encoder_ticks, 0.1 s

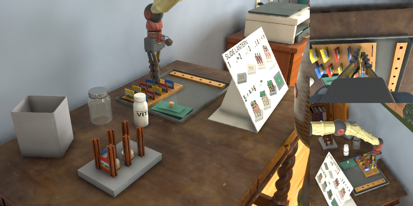R joints 22 73 17 39 0 51 -1, 761 -300 63, -1 1 -100, -38 -93 0, 2. Torso joints 399. Base. Camera 350 1041 629, 27 -85 -45, -96 -28 -3
2304,2881,2238,2492,2052,2630,2042,2,399,0,0,2048

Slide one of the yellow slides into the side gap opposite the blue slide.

2303,2867,2242,2501,2052,2631,2042,0,399,0,0,2048
